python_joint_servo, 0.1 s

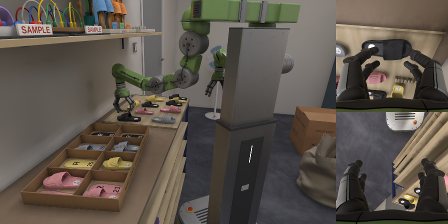R joints -9 -55 91 82 105 165 23, 356 -155 163, 0 0 -100, 0 100 0, 126, tips 18 -74 147, 18 74 147, -18 74 147, -18 -74 147. L joints 35 11 47 46 128 141 -32, 475 466 79, -6 -9 -99, 53 84 -10, 60, tips 19 38 147, 18 -38 147, -18 -38 147, -18 38 147. Torso joints 758. Base. Camera -858 725 575, 86 -36 -36, -38 -92 1
right.servo_j([-0.150, -0.952, 1.584, 1.432, 1.828, 2.880, 0.407])
right.gripper.move(0.126)
right.move_thumb(0.018, -0.074, 0.147)
right.move_index(0.018, 0.074, 0.147)
right.move_middle(-0.018, 0.074, 0.147)
right.move_ring(-0.018, -0.074, 0.147)
left.servo_j([0.619, 0.198, 0.823, 0.794, 2.230, 2.460, -0.550])
left.gripper.move(0.060)
left.move_thumb(0.019, 0.038, 0.147)
left.move_index(0.018, -0.038, 0.147)
left.move_middle(-0.018, -0.038, 0.147)
left.move_ring(-0.018, 0.038, 0.147)
torso.move(0.758)
base.move(0.000, 0.000, 0.000)

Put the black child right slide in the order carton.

right.servo_j([-0.150, -0.951, 1.584, 1.431, 1.828, 2.880, 0.407])
left.servo_j([0.618, 0.210, 0.768, 0.811, 2.269, 2.405, -0.512])
left.gripper.move(0.061)
left.move_thumb(0.019, 0.039, 0.147)
left.move_index(0.018, -0.037, 0.147)
left.move_ring(-0.018, 0.039, 0.147)
